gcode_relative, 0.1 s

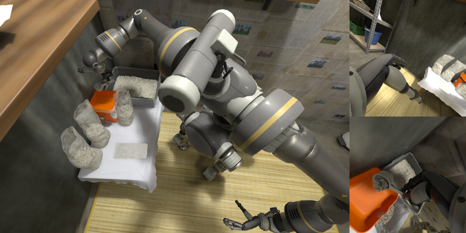R 473 -580 307, 1 28 -96, -56 -79 -24, 0, tips 12 33 103, 20 43 105, 5 42 105, -8 36 47, -18 35 43. L 374 348 203, 13 -93 -33, -99 -12 -6, 81, tips 13 10 103, 18 -89 104, 3 -89 105, -11 -90 102, -24 -88 86. Camera 642 179 1030, -39 -38 -84, -77 63 7

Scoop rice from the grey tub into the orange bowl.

T1 G91 G1 X2.2 Y2.0 Z-0.5 A-3.1 B2.8 C-0.1 S0.0
